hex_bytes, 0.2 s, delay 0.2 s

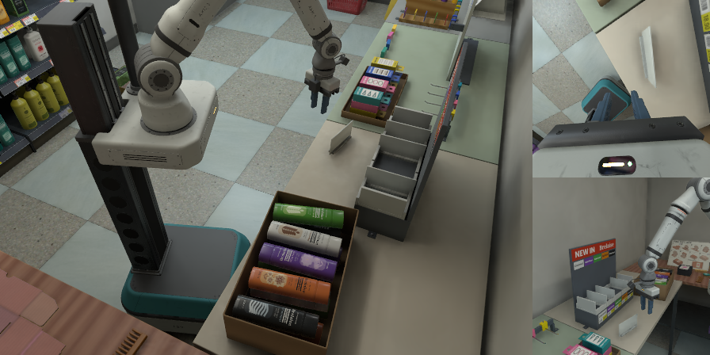R 170 791 1127, -2 100 -1, 65 1 -76, 35. Base. Camera 937, -1 71 71, 100 1 0

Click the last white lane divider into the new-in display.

89593A89F7F6824763AF7800800800
